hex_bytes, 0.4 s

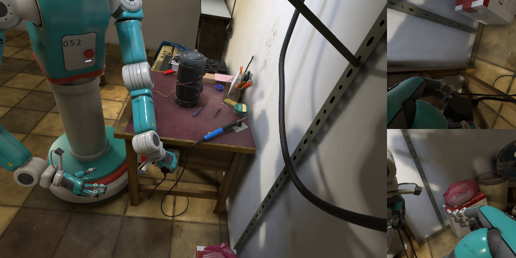R -198 552 392, 73 34 59, 63 0 -78, 63, tips 10 -8 81, 14 69 82, 3 70 83, -8 70 80, -19 69 68. L -9 586 477, -11 92 39, -97 -17 14, 27, tips 10 -9 82, 16 -47 83, 1 -46 82, -6 -29 37, -14 -27 34. Camera 928, 9 64 76, 99 -14 0

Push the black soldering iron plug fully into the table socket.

8008008008008008000008008008008008008008008008008008008008008008007E07FE8077CA7EA84ECE67F38017F4800800800800800800800800800800800800
